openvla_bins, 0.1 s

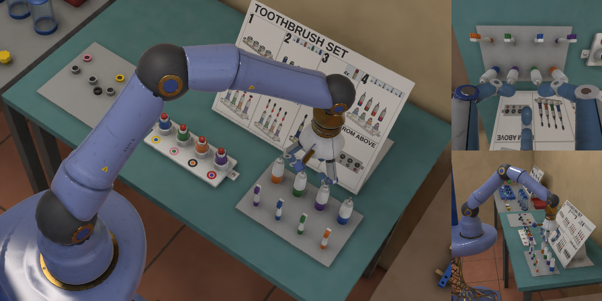R 191 38 1440, -5 56 83, -41 -76 50, 38, tips 0 -27 132, 23 13 133, -23 13 133. Base. Camera 2186, 4 -57 -82

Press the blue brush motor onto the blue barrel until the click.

143 136 125 128 128 128 68 128 128 128 128 128 128 128 128 128 128 128 128
